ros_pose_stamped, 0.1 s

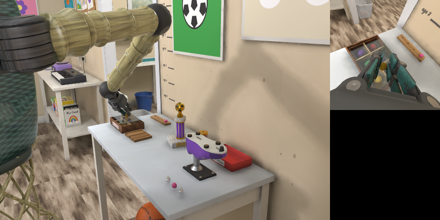R 866 74 864, 72 10 -68, 14 -99 1, 19. Base. Camera -407 -877 1344, 84 46 -29, 48 -88 -3
pose: {position: {x: 0.8662, y: 0.0743, z: 0.8644}, orientation: {x: -0.915, y: -0.065, z: -0.397, w: 0.025}}
gripper: {position: 0.0188}
base: {forward: 0.0000, left: 0.0000, turn_left: 0.000}

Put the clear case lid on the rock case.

pose: {position: {x: 0.8870, y: 0.0931, z: 0.8603}, orientation: {x: -0.914, y: -0.064, z: -0.400, w: 0.029}}
gripper: {position: 0.0000}
